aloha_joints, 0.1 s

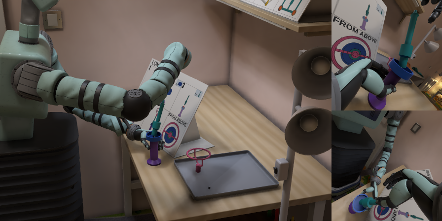R joints 77 49 -48 92 147 -109 -14, 465 -102 978, -10 -9 -99, -35 93 -5, 33, tips 13 16 105, 18 62 105, 3 62 105. L joints 29 17 -49 93 7 -11 108, 457 -118 805, 0 -99 -17, -100 0 0, 23, tips 11 -21 104, 17 -55 105, 2 -56 105. Torso joints 204. Base. Camera 155 -1522 1555, 22 89 -39, 97 -24 0
[0.513, 0.289, -0.863, 1.615, 0.121, -0.200, 1.881, 0.28, 0.011, -0.021, 0.104, 0.017, -0.055, 0.105, 0.002, -0.056, 0.105, 1.351, 0.856, -0.833, 1.612, 2.566, -1.906, -0.237, 0.42, 0.013, 0.016, 0.105, 0.018, 0.062, 0.105, 0.003, 0.062, 0.105, 0.204, 0.000, 0.000, 0.000]

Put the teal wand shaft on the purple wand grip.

[0.513, 0.289, -0.865, 1.605, 0.119, -0.196, 1.878, 0.10, 0.014, -0.065, 0.078, 0.016, -0.025, 0.089, 0.004, -0.039, 0.097, 1.431, 0.835, -0.884, 1.526, 2.576, -1.899, -0.120, 0.41, 0.013, 0.016, 0.105, 0.018, 0.063, 0.105, 0.003, 0.063, 0.105, 0.204, 0.000, 0.000, 0.000]
